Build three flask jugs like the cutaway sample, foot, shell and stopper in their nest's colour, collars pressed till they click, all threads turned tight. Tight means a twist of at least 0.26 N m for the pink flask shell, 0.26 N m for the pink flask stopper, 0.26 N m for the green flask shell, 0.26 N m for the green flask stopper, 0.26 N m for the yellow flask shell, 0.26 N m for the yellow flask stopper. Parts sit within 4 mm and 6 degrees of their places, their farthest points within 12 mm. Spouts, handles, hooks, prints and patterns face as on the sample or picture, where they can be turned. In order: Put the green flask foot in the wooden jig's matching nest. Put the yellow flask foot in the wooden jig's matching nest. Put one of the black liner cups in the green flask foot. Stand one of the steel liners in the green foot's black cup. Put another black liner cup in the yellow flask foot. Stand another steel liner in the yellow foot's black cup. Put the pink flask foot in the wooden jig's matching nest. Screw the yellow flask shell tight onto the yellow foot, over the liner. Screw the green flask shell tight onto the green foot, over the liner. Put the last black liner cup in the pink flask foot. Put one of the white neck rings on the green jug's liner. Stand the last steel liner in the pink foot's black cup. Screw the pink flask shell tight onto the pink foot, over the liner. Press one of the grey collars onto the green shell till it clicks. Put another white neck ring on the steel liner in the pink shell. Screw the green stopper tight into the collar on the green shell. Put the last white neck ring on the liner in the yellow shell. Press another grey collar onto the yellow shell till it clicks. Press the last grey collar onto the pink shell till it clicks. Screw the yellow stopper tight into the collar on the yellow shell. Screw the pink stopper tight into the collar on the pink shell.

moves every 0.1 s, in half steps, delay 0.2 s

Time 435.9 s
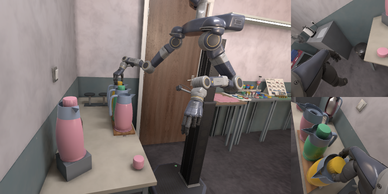C517 R443580617500600500446500416056t516511625i524583626m506582625r490540566l479539560e511536592 L557587418500600500545500589066t515494624i524413625m507413625r490459565l478461559e636540482

R502500499501522502500r500500497l501501497
R502500499501524502500t503537490i498479497m500479495r500500497l501501497
R502502499500524500500r500500497
R500502500500522500500i498480497m499480495r500500497l500500498
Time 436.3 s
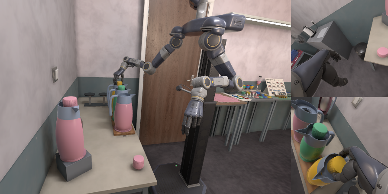C517 R443580617500600500435500424053t515514624i524582625m506581625r490540562l479540556e512538589 L557587418500600500545500589066t515494624i524413625m507413625r490459565l478461559e636540482

R501504502500522500500t503536491i498482498m499482496l500500498
R501506502500528500500t503533492i498484498m499484496r500501498l500500498
R501506502500550500500t503530493i498485498m500485497l500501498
R501508502500576500500t503528494i498486498m500486497r499501498
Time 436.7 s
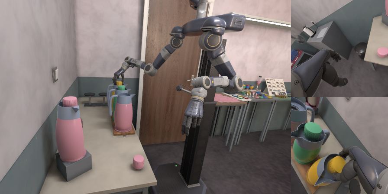C517 R443580617500600500422500437052t515513625i524581625m506580625r490540558l479540553e515541586 L557587418500600500545500589066t515494624i524413625m507413625r490459565l478461559e636540482

R501510502500586500500t502526495i499487498m500487497r499501499
R502510503499588498500l500501499e548524448
R502512503499590498500i499488499r500502499e541516450
R500512504502590499500
